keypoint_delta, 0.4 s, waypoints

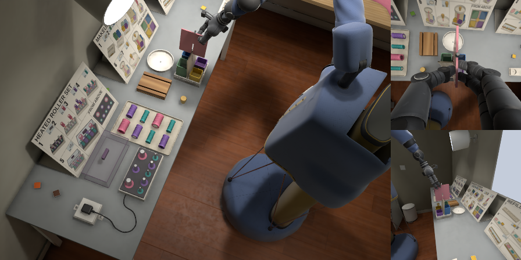R 170 1375 1178, -37 90 21, 37 -6 93, 0, tips 0 -10 175, 15 11 177, -15 11 177. Base. Camera 1680, 9 89 45, 99 -10 0

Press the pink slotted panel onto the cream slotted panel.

R507578499t500518490i500484492m500486494 B500500500
